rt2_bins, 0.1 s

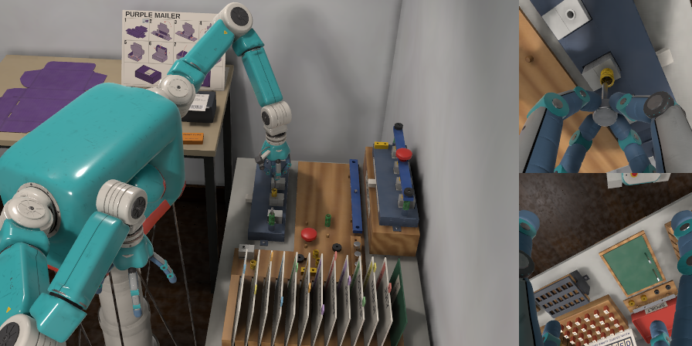R 282 -248 401, 0 0 -100, 79 62 0, 126, tips 0 -73 123, 72 0 123, 0 72 123, -72 0 123. L 237 495 138, 1 0 -100, -79 -61 -1, 14, tips 0 14 123, 14 0 122, 0 -14 122, -13 0 123. Base. Camera 896 -935 1388, -35 70 -62, 89 45 1

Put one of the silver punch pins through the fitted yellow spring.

0 128 128 128 128 128 128 0 128 128 128 128 128 128 128 128 128 128 128 128 127 128 124 129 127 128 254 128 128 128 128 128 128 128 128 128 128 128 128 128 128 128
